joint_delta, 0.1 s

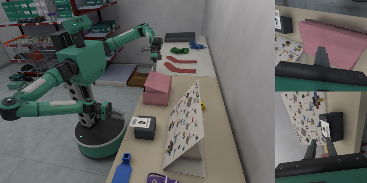R joints 101 82 -121 129 -11 -34 8, 593 -351 899, 95 21 -25, -24 -7 -97, 28. L joints 111 33 -102 91 118 -67 64, 637 69 989, 8 -42 -90, -16 89 -43, 0. Torso joints 495. Base. Camera 1031 -920 1524, -41 73 -55, 90 43 -9

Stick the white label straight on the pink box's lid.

R497498500499496499504500 L499501499503498502501500 B500500500
